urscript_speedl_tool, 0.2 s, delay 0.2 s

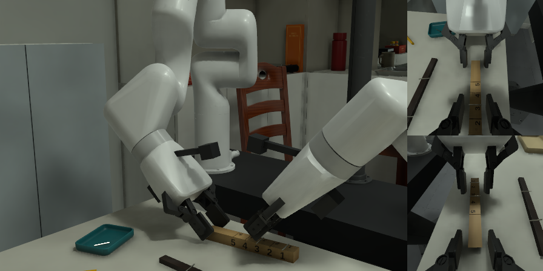R 6 308 751, 60 69 -41, -56 0 -83, 42. L 96 284 690, -55 76 36, 55 0 84, 36. Camera 340, 0 21 98, 100 1 0

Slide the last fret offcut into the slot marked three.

speedl(in_tool([0.053, 0.000, -0.090, 0.00, 0.00, 0.00]), a=5) # right
rq_move(134) # right
speedl(in_tool([0.034, -0.002, -0.171, -0.01, 0.00, 0.00]), a=5) # left
rq_move(152) # left
